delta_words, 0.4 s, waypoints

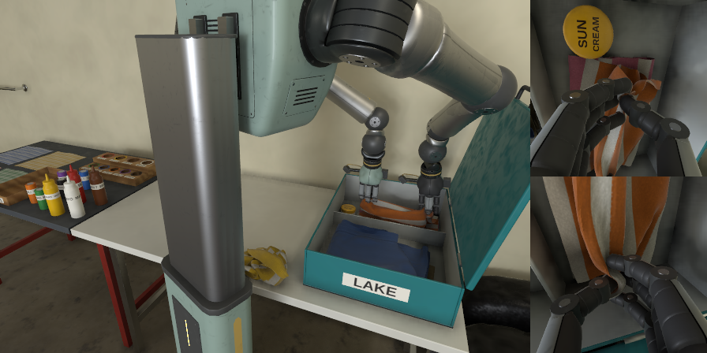R 553 557 967, 21 96 16, 39 -23 89, 0, tips 0 -8 144, 23 -3 144, 0 8 150, -23 -7 143. L 376 555 1052, 11 97 21, 43 -24 87, 0, tips 0 10 145, 23 4 144, 0 -7 149, -23 2 144. Base. Camera 648, 0 41 91, 100 1 0

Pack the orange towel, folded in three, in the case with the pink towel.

R left 10 down 26 near 22 tipnear 2 cw 1 tipleft 1t500510495i500500500m500486494r500500500 L left 9 down 26 near 20 tipnear 2 tipleft 1t500489495i500500500m500514494r500500499 B500500500
